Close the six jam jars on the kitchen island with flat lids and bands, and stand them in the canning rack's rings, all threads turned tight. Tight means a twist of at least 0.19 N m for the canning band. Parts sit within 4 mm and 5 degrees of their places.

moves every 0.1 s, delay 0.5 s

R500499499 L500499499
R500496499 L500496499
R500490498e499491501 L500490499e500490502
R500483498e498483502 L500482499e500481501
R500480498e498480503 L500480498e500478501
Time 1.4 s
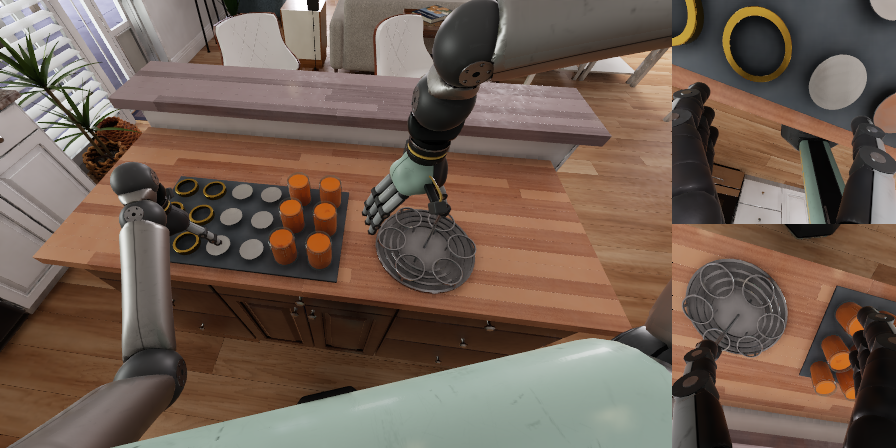C554 R536607334500600500402500479126t500425645i523574647m500574647r477574647e601506309 L403655345499600500598500521126t500576645i523426647m500426647r477426647e429627263

R500484498e498484502 L500484498e500482501
R500491499 L500492499e500490502
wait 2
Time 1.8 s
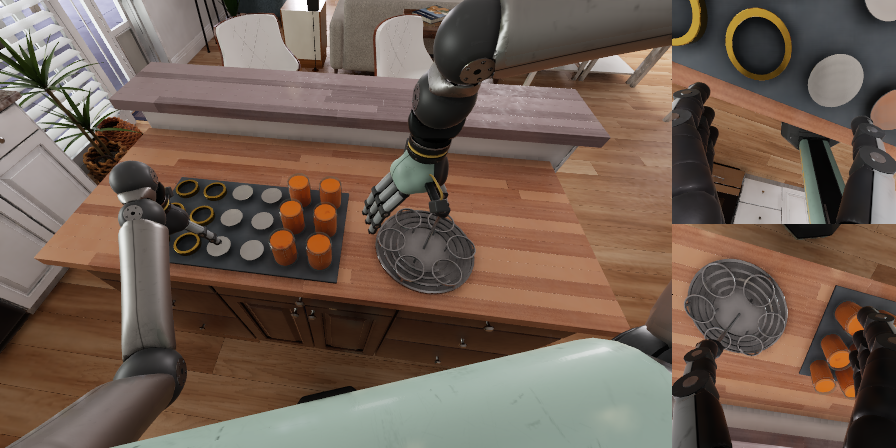C554 R537607334500600500402500479126t500425645i523574647m500574647r477574647e601507309 L403655345499600500598501521126t500576645i523426647m500426647r477426647e429628263

L500498499
hold
hold
B502504494
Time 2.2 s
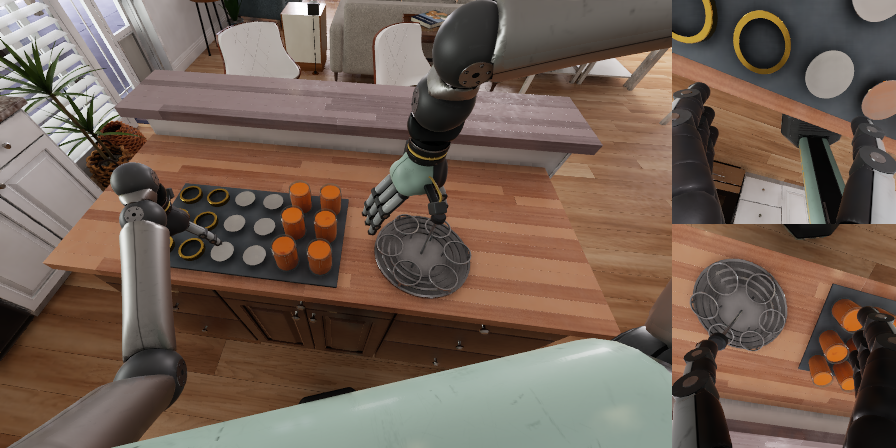C554 R537608335500600500402500479126t500425645i523574647m500574647r477574647e601506309 L403655345499600500598500521126t500576645i523426647m500426647r477426647e429627263

B506513482
B512525467
B517535454
B521542443
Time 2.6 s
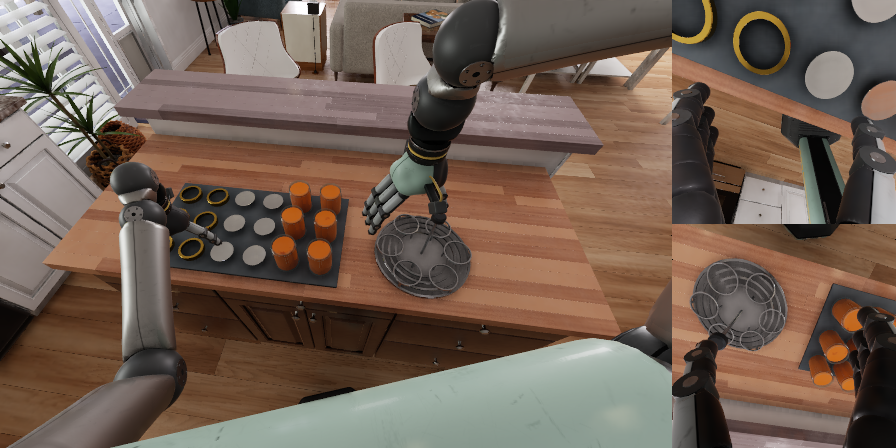C554 R537607334500600500402500479126t500425645i523574647m500574647r477574647e601506309 L403655345499600500598500521126t500576645i523426647m500426647r477426647e429627262

B524547435
B527551430
B527551429
B526549431
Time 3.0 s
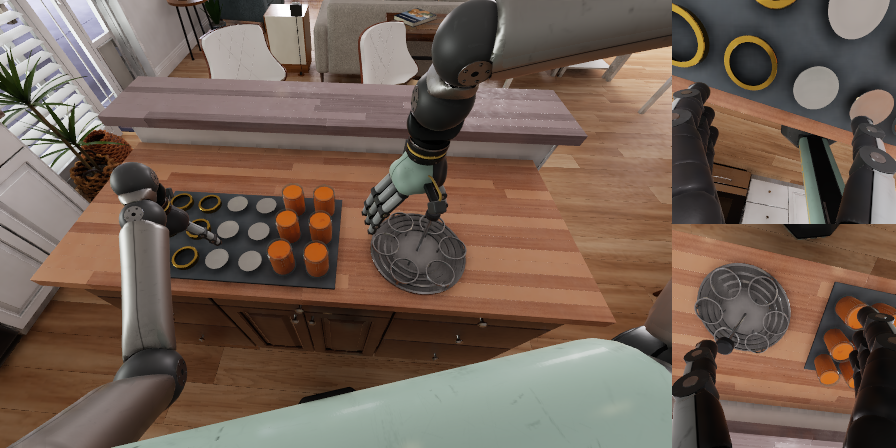C554 R536607335500600500402500479126t500425645i523574647m500574647r477574647e599506311 L402655345499600500598501521126t500576645i523426647m500426647r477426647e428627261

B523544438
B520538447
B515530458
B509520472
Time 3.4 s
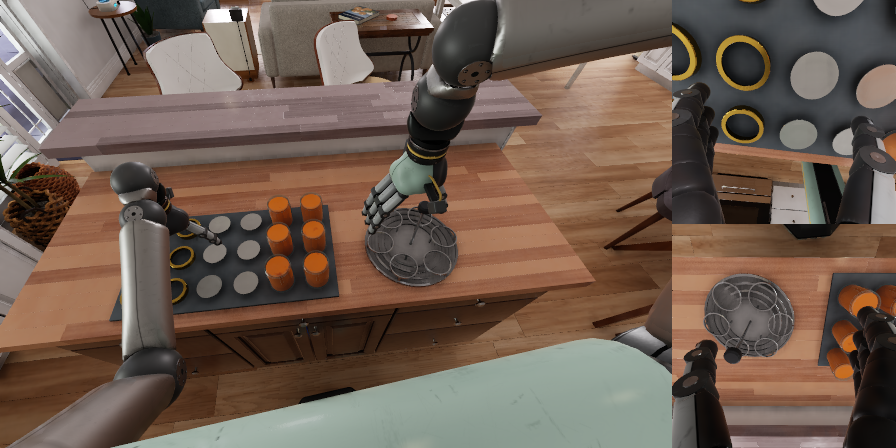C554 R537607335500600500402500479126t500425645i523574647m500574647r477574647e601506312 L403655345500600500598500521126t500576645i523426647m500426647r477426647e432627260

B504509487
hold
hold
hold
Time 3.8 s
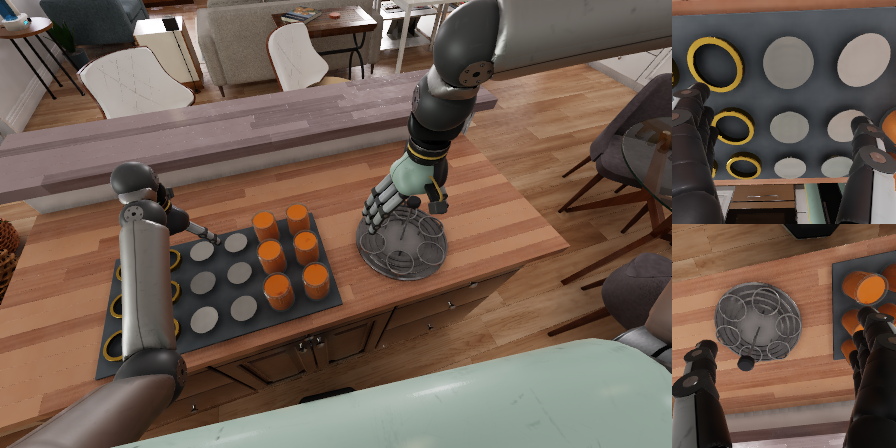C554 R537607334500600500402500479126t500425645i523574647m500574647r477574647e602506310 L404655345500600500598500521126t500576645i523426647m500426647r477426647e432627261

hold
hold
hold
hold
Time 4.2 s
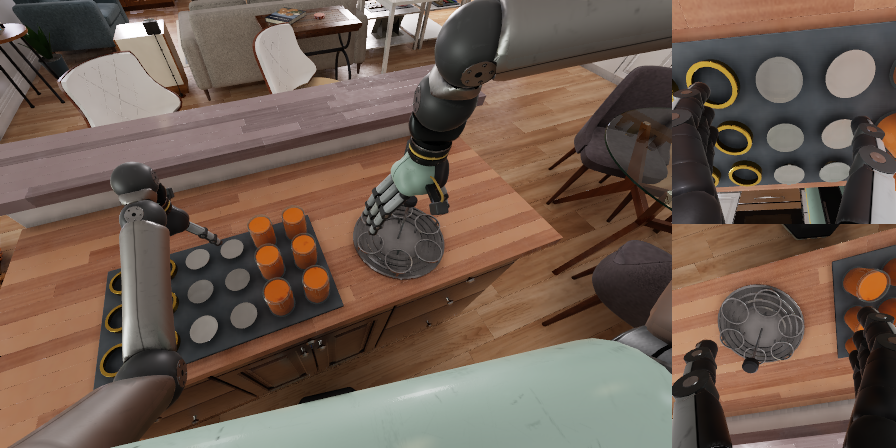C554 R537607334500600500402500479126t500425645i523574647m500574647r477574647e602506309 L404655345499600500598500521126t500576645i523426647m500426647r477426647e430627262

hold
hold
hold
L500499500500501500500
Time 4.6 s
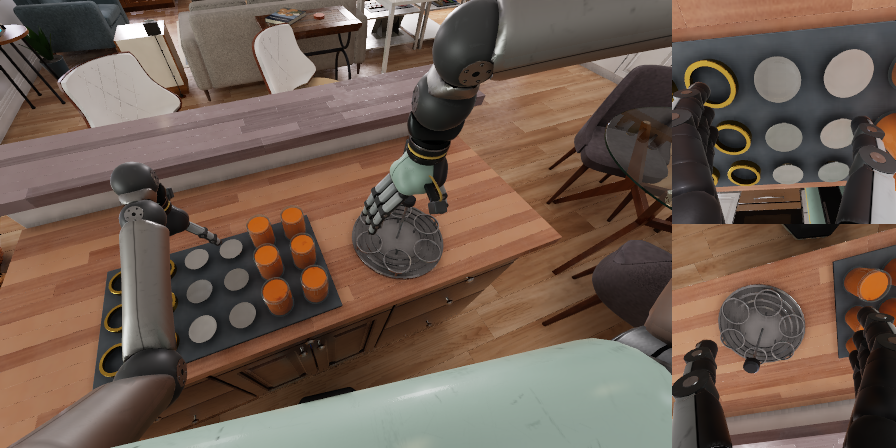C554 R537607334500600500402500479126t500425645i523574647m500574647r477574647e601506309 L403655345499600500598500521126t500576645i523426647m500426647r477426647e430627263

L501498502501503501500
L503497506502507503500
L505496510503511505500
L508493514504514507500
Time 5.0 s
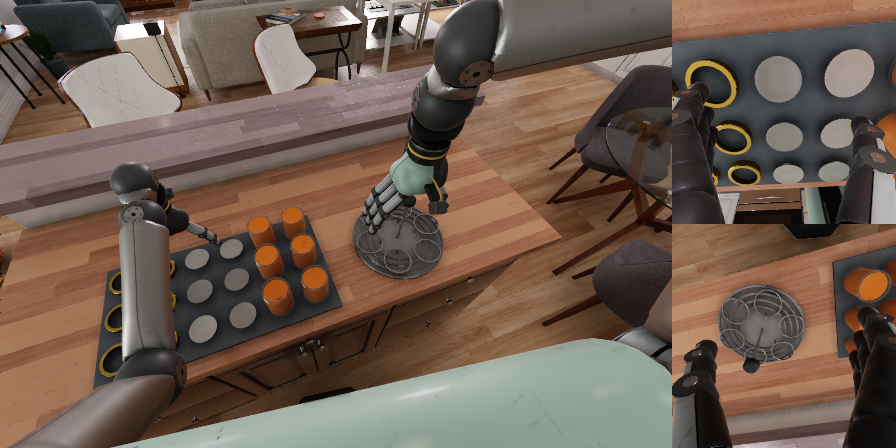C554 R537607334500600500402500479126t500425645i523574647m500574647r477574647e601506309 L403655345499600500598501521126t500576645i523426647m500426647r477426647e429627263

L511492518505518508500
L514490522506523510500
L518488525507527512500
L521486527508531513500
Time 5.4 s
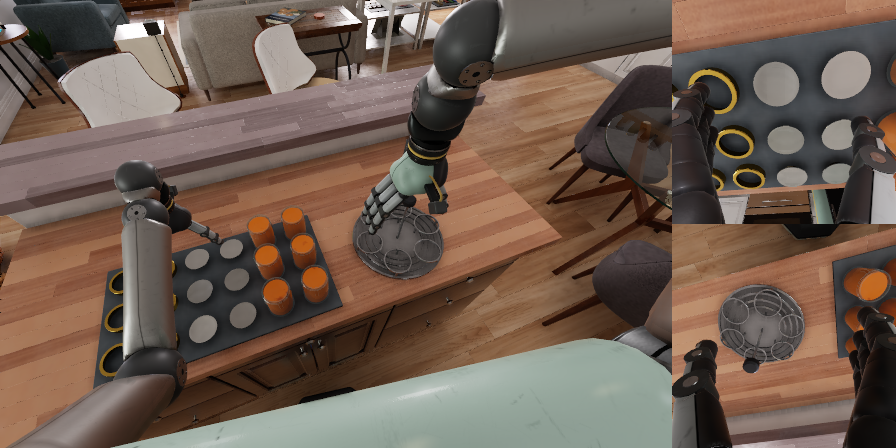C554 R537607334500600500402500479126t500425645i523574647m500574647r477574647e601506309 L404654347496600502599503514126t500576645i523426647m500426647r477426647e430626263

L525483529508534515500
L527481528508537517500
L527480525508539519500
L526479522508541522500
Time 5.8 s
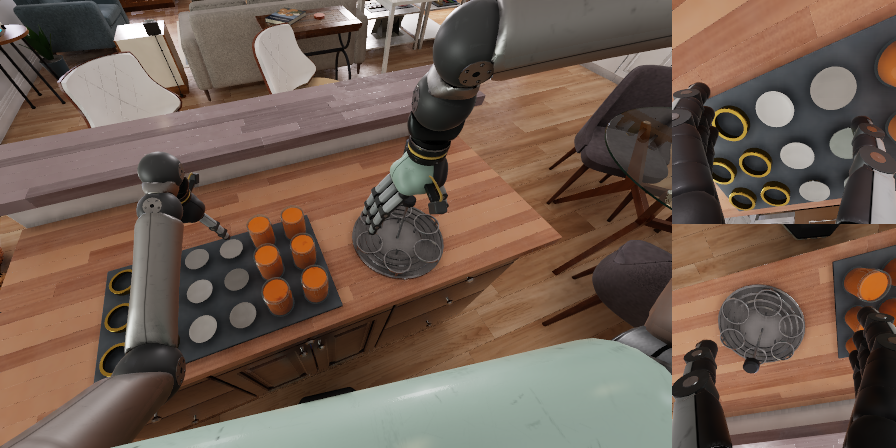C554 R537607334500600500402500479126t500425645i523574647m500574647r477574647e601506309 L409651356484598512597517484126t500576645i523426647m500426647r477426647e429625264

L522479517507542525500
L517482510505542526500
L513487503504540527500
L509491496502537527500e461487490
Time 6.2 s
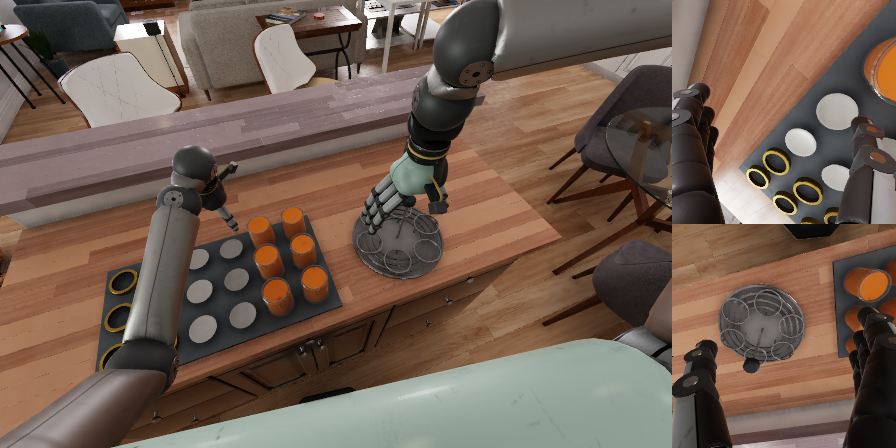C554 R537607334500600500402500479126t500425645i523574647m500574647r477574647e601506309 L420644370473590534569543441126t500576645i523426647m500426647r477426647e426624266

L507497489500536528500e462486487
L507503483499536528500e461483486
L507510477497536528500e461480484
L507516470495537528500
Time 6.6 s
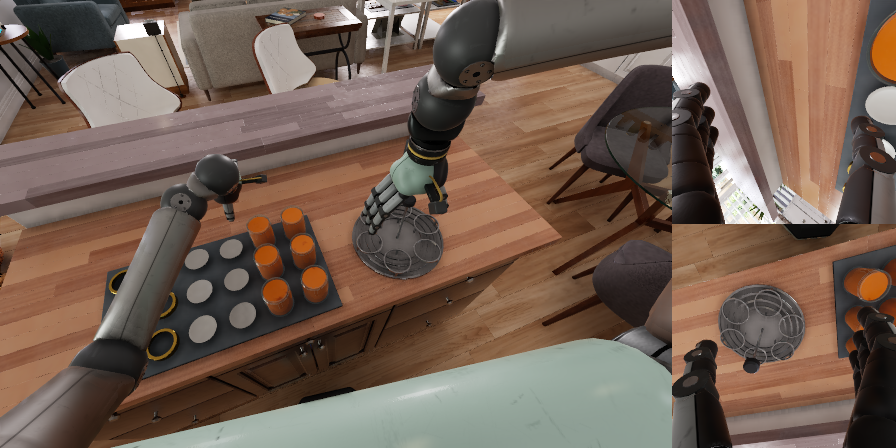C554 R537607334500600500402500479126t500425645i523574647m500574647r477574647e601506309 L429635377470575559502563422126t500576645i523426647m500426647r477426647e415621265

L509521463493539527500
L513524456492542527500e465470483
L522521451492546525500e467464490
L533509457494545518500e475463502
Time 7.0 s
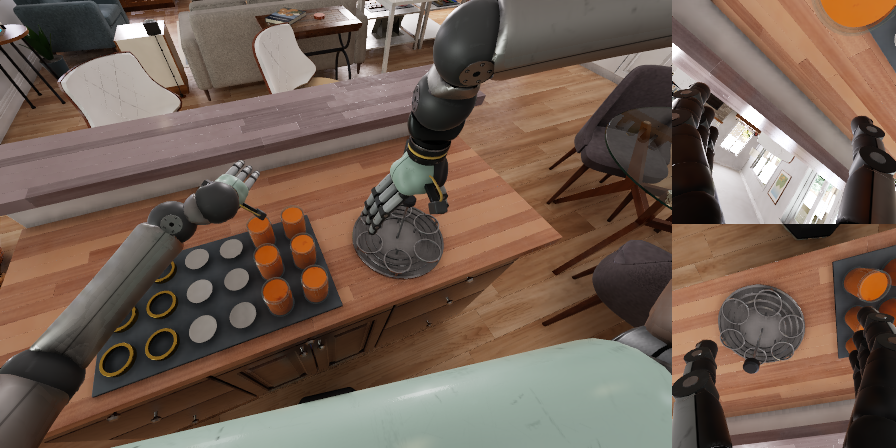C554 R537607334500600500402500479126t500425645i523574647m500574647r477574647e601506309 L434635373477564574436547439126t500576645i523426647m500426647r477426647e397613260

L540496470495539510500e486468514
L542485482497531504500e495471523
L540479489497526501500e499472527
L535478489497523501500e502472527
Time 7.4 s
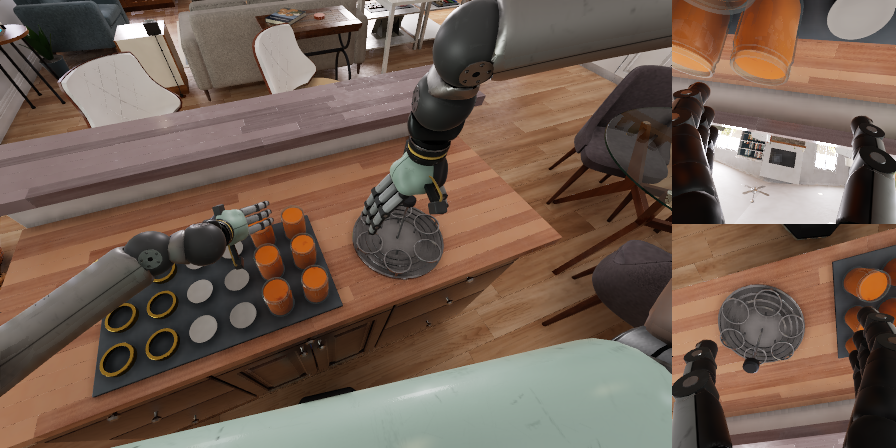C554 R537607334500600500402500479126t500425645i523574647m500574647r477574647e601506309 L438644359493566575403512480126t500576645i523426647m500426647r477426647e381602252

L530478487496521502500e502470527
L524481484495520504500e503470526
L517483482495519505500e505468523
L511486480494517506500e504466520
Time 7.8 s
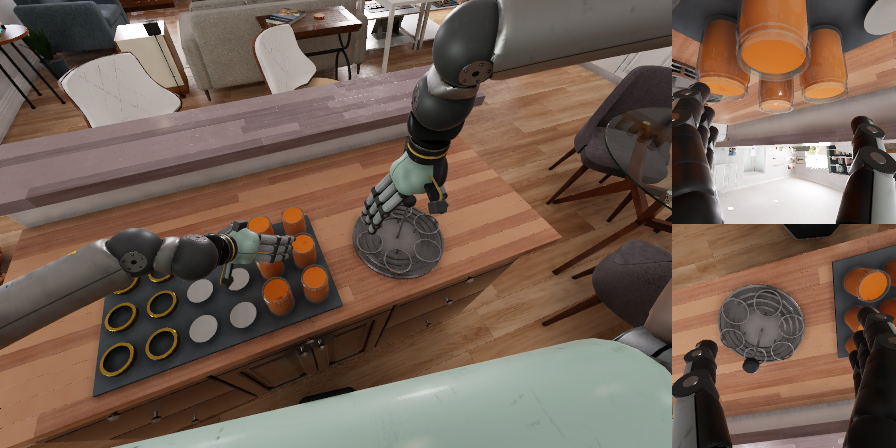C554 R537607335500600500402500479126t500425645i523574647m500574647r477574647e601506309 L457643344525572565410493542126t500576645i523426647m500426647r477426647e373587256

L505488479494515508500e504467518
L499489479493514509500e505467516
L493490480493513510500e505466513
L489490481493511510500e506465511
